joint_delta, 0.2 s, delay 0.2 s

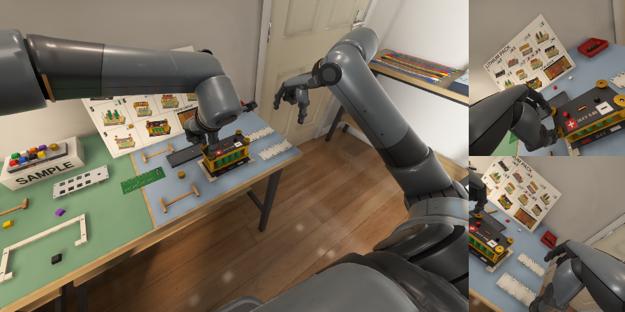R joints 9 61 17 124 65 -90 17, 514 -383 178, 1 1 -100, 99 16 1, 53, tips 17 -1 124, 28 93 126, 6 44 75, -13 40 67. L joints 114 24 -96 83 -99 78 -79, 526 -115 122, 0 0 -100, -96 -29 0, 17, tips 17 -23 123, 26 -70 125, 6 -44 75, -13 -40 67. Torso joints 550. Base. Camera 124 -32 504, 63 -27 -73, -39 -92 0

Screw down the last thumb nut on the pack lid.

R500500500500500500500499t500500500i500499500m500500500r500500500 L505443497446540591627501t500500501i500500500m500500500r500500500 B500500500
